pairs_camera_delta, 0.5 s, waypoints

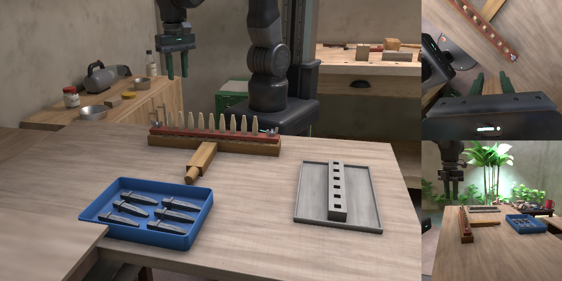R -100 -200 1091, 4 91 41, -85 24 -47, 36. Base. Camera 469, -4 -91 -41

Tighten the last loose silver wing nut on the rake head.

position x=+9 y=-3 z=+5 rotation rx=+0.2 ry=+0.1 rz=-0.3 | base forward=+0 left=+0 turn_left=+0.0
